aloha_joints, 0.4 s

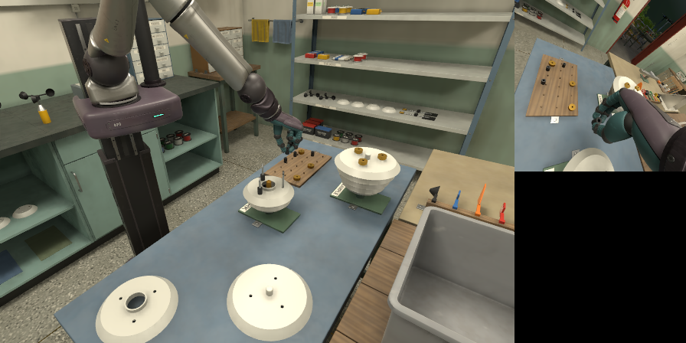R joints -12 51 36 104 10 3 -57, 409 390 174, 0 2 -100, 23 97 2, 5, tips 15 36 124, 23 55 125, 6 55 125, -10 42 56, -22 42 51. Torso joints 832. Base. Camera 1017 -152 577, -70 49 -51, 59 81 -3
[-0.201, 0.892, 0.620, 1.811, 0.174, 0.053, -1.003, 0.05, 0.015, 0.036, 0.124, 0.023, 0.055, 0.125, 0.006, 0.055, 0.125, -0.010, 0.042, 0.056, -0.022, 0.042, 0.051, 0.832, 0.000, 0.000, 0.000]

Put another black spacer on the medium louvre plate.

[0.122, 1.010, 0.786, 1.616, 0.029, 0.496, -1.348, 0.00, 0.016, 0.046, 0.121, 0.023, 0.050, 0.123, 0.005, 0.050, 0.123, -0.010, 0.042, 0.057, -0.021, 0.041, 0.052, 0.833, 0.000, 0.000, 0.000]
